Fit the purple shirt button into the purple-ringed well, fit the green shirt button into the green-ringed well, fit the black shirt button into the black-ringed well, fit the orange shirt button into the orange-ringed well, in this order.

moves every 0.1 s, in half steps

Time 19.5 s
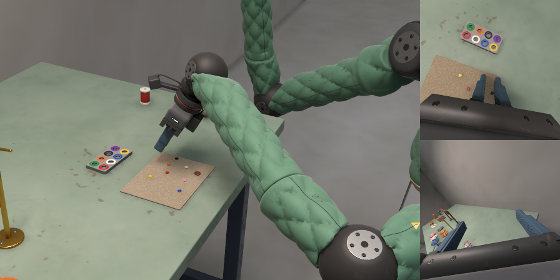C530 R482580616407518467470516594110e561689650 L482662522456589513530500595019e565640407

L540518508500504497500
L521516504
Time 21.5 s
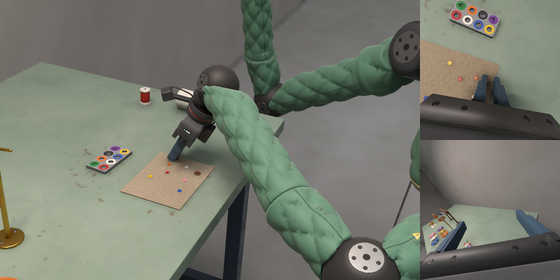C530 R481580616407518467470516594110e562689650 L488669524458589515532500595015e567645406

hold
L503500500500500500497
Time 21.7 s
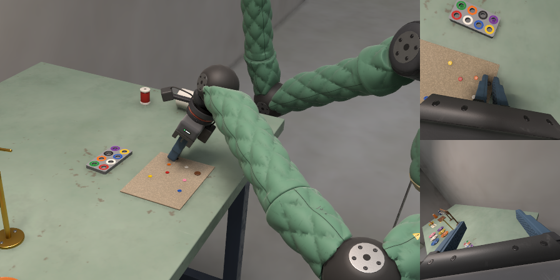C530 R482580616407518467470516594110e562689650 L488669524458589515532500595012e567645406

hold
hold
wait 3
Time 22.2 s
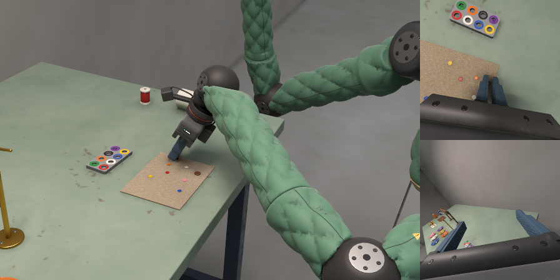C530 R481580616407518467470516594110e561689650 L488669524458589514532500595009e567645406

L499488499
L489476500500498500500
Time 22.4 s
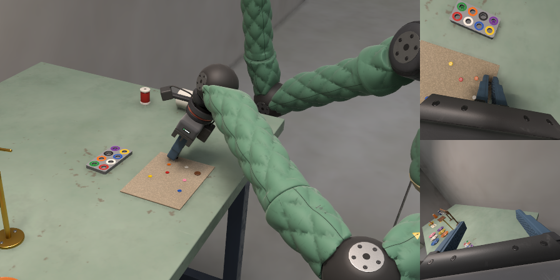C530 R481580616407518467470516594110e561689650 L487668524458589514532500595009e566644406

L468466502500498503500
L446464501500498503500
